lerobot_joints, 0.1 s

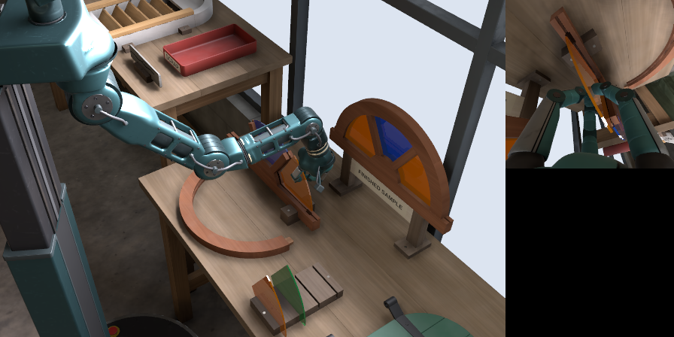R joints -16 37 67 -6 -83 -129, 569 191 169, -20 37 -91, -81 45 37, 0, tips 0 -6 151, 10 6 153, -5 3 152. Torso joints 771. Base. Camera 316 -1033 1329, 7 74 -67, 100 -9 -1
{"j1.pos": -16.0, "j2.pos": 37.1, "j3.pos": 67.0, "j4.pos": -6.2, "j5.pos": -83.2, "j6.pos": -128.5, "grip.pos": 0, "thumb_x.pos": 0.0, "thumb_y.pos": -6.2, "thumb_z.pos": 151.3, "index_x.pos": 9.8, "index_y.pos": 5.7, "index_z.pos": 152.5, "middle_x.pos": -5.3, "middle_y.pos": 3.1, "middle_z.pos": 151.7, "t1.pos": 770.5, "forward.pos": 0.0, "left.pos": 0.0, "turn_left.pos": 0.0}

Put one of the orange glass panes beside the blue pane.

{"j1.pos": -15.8, "j2.pos": 37.4, "j3.pos": 66.3, "j4.pos": -5.7, "j5.pos": -83.2, "j6.pos": -128.6, "grip.pos": 20, "thumb_x.pos": 0.0, "thumb_y.pos": 15.7, "thumb_z.pos": 136.4, "index_x.pos": -22.3, "index_y.pos": -12.3, "index_z.pos": 126.2, "middle_x.pos": 24.5, "middle_y.pos": -13.7, "middle_z.pos": 125.5, "t1.pos": 770.6, "forward.pos": 0.0, "left.pos": 0.0, "turn_left.pos": 0.0}
